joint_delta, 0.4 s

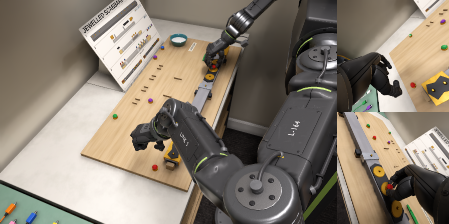R joints 58 78 -94 134 32 -40 48, 374 -221 71, -1 1 -100, 86 50 0, 11, tips 13 27 104, 20 51 105, 5 50 105, -9 36 47, -18 35 43. L joints 74 82 -96 131 38 -55 67, 431 298 128, 0 0 -100, -100 0 0, 22, tips 14 -15 90, 13 -64 91, 5 -36 62, -8 -34 55, -17 -33 50. Torso joints 734. Base. Camera 190 703 744, 28 -64 -71, -93 -37 -3

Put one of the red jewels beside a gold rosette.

R498499500498497501501502t500499500i500502500m500502500r500499500l500500500 Lt500500500i500500501m500500500l500500499 B500500500
